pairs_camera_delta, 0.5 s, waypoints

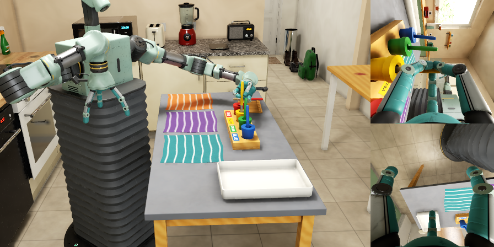R -284 -42 1310, 3 91 41, 60 -34 72, 142, tips 0 -82 147, 71 41 147, -71 41 147. L 266 -124 1694, -24 40 -88, 46 -76 -47, 7, tips 0 9 145, 6 -2 144, -17 -9 147. Base. Camera 739, -3 -91 -41

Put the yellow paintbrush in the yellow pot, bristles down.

R: position x=+0 y=+0 z=+0 | L: position x=+1 y=+16 z=+7 rotation rx=+0.1 ry=+0.0 rz=+0.0 grip=-7 thumb thumb_x=+0 thumb_y=-8 thumb_z=-4 index index_x=-10 index_y=+4 index_z=-6 middle middle_x=+17 middle_y=+9 middle_z=-9 | base forward=+0 left=+0 turn_left=+0.0
